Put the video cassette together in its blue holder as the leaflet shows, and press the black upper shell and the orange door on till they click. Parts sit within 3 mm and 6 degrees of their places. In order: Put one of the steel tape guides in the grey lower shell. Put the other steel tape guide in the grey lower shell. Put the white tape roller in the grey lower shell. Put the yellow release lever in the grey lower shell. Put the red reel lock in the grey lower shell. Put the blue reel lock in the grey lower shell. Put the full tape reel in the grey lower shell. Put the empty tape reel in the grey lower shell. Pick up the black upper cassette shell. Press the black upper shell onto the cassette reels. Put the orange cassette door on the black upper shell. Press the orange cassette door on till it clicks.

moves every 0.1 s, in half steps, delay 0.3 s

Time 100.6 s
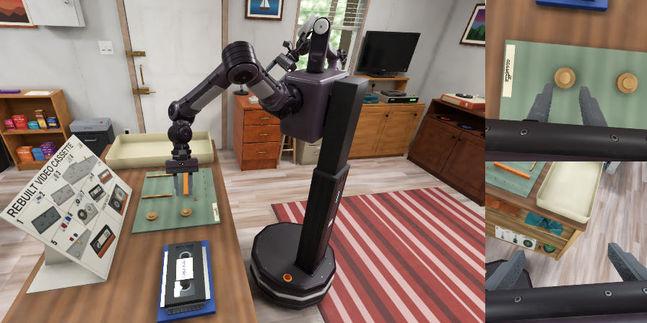C530 R537564573431570482449471581110e644545631 L453639427508592462402500479035e504525431

L485516591499500498500e422524582
L488520580499500498500
L493526561
L496532539498500501500
L501532518
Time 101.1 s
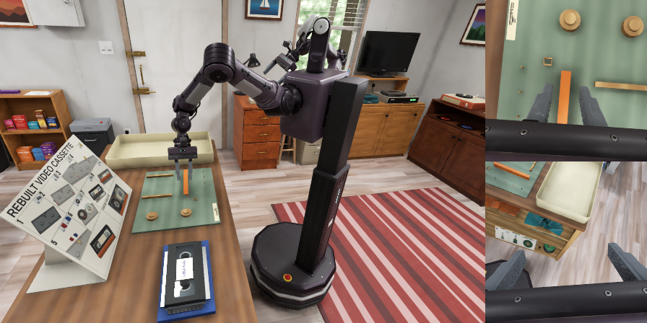C530 R537564573431570482449471581110e644545631 L447641453509590458402500479035e488527446

L503526505
L504514500
hold
hold
hold
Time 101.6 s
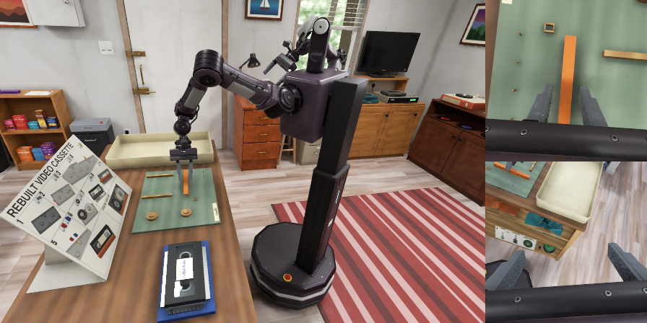C530 R537564573431570482449471581110e644544631 L445649463509590457402500479035e480533455

L503504498
L503508496
L504508495502500499500
L505506497
hold
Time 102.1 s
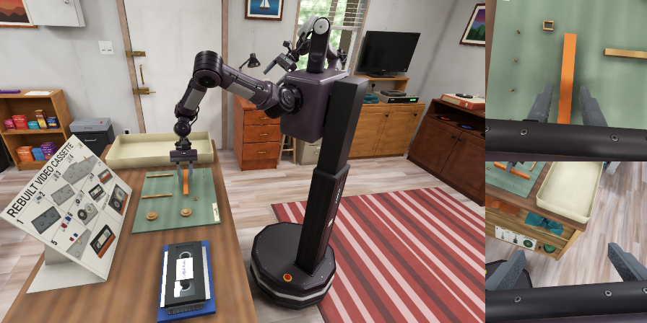C530 R537564573431570482449471581110e644545631 L445651463509590457402500479035e480533455

L506500499
L506498499498500501465
hold
hold
hold
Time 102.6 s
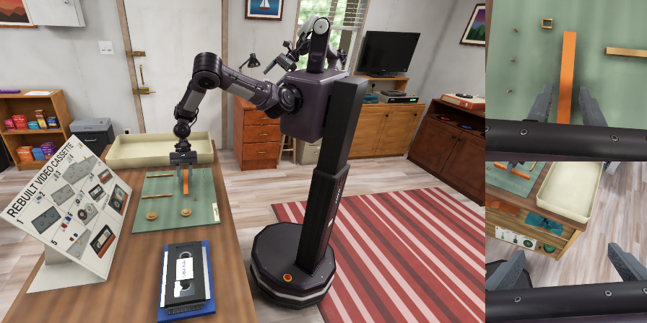C530 R537564573431570482449471581110e644545631 L445652463509590458402500480035e480534455

hold
hold
hold
hold
L506496499
